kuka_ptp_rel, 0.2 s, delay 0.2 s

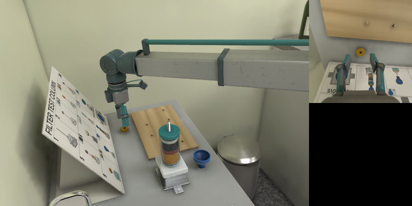R joints -48 86 233 233 0 -86 -49, 668 687 55, 0 0 -100, -99 -12 0, 52. Torso joints 654. Camera -158 760 600, 84 -20 -51, -28 -96 -8

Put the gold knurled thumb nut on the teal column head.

PTP_REL {A1 -0.01, A2 -0.65, A3 0.1, A4 0.1, A5 0.00, A6 0.69, A7 0.01}
